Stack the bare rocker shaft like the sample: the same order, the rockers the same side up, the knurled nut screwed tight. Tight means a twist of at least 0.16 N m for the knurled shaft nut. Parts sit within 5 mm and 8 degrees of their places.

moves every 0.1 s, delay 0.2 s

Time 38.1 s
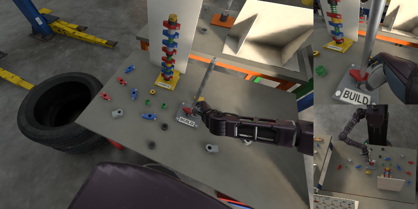C558 R542639330456586525551500586038t514506605i513575606m506537556r492534549l481534545e598569268 E524559

R522482490498492496500m500499504r500501503l501499503
R530481490497488494500l500499502
R540476488496485492500r500500503l500500501e518464468
R548474486496483491500l500500501
R549476485497482491500e513466463
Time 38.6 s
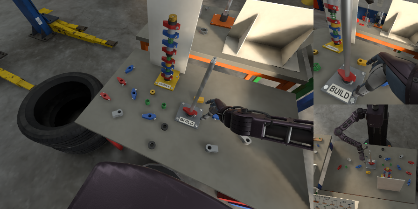C558 R555629324459590518540500592052t513495604i512583605m506537562r492535553l482533549e606557259 E524559

R546481486498481492500r500500501e508470469
R541487487498481493500e503469479
R533493489499483493500e498473493
R526497491500485493500e499484494
R522502491500486494500e502498490
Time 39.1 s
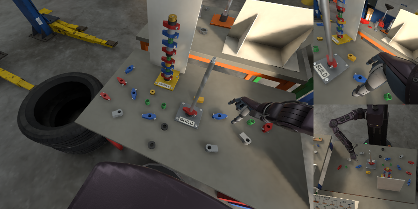C558 R577620317468595503511500599052t513495604i512583605m506537562r492534555l482533550e611541244 E524559

R523505490500485494500e506515482
R524509487500484493500e508530476
R527515483501482492500e508537470
R532522479502482490500
R533531476503484488500
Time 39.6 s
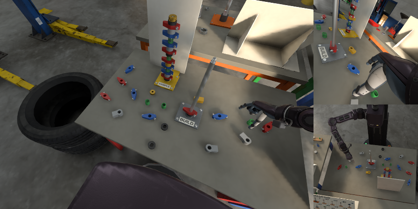C558 R590622312479598497486500599052t513495604i512583605m506537562r492534555l482533550e613542237 E524559

R531538477504487487500
R521536483504489489500
R511528490503490492500
R503516496502493495500
hold
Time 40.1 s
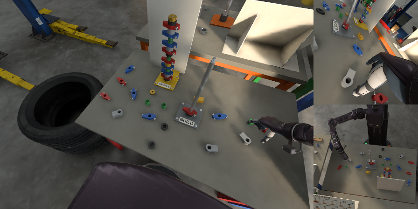C558 R604638303497600499463500593052t513495604i512583605m506537562r492534555l482533550e614556228 E524559

R498501500500500499500
hold
hold
R499499500
hold
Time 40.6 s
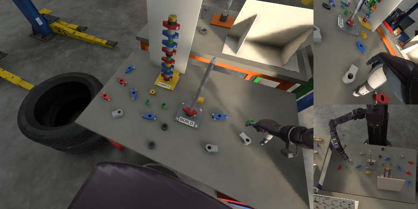C558 R605641302500600500460500591052t513495604i512583605m506537562r492534555l482533550e614558228 E524559

hold
R500499500
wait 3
R492506498500497500500t500505500i500494500
R486513495500495500500
R484519494500493500500t500505500
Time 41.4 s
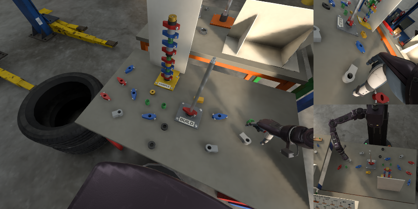C558 R605641302500600500460500591052t513495604i512583605m506537562r492534555l482533550e614558228 E524559

R488521496500494500500t500504500i500496500
R493518498500495500500t500502500i500498500
R497513499500497500500t500509500i501491500m500500499r500500499l500500499
R498506499t500503500i501496500m499500500r500499500l501500500
Rt500512500i501488500m500500499r500500498l500500499
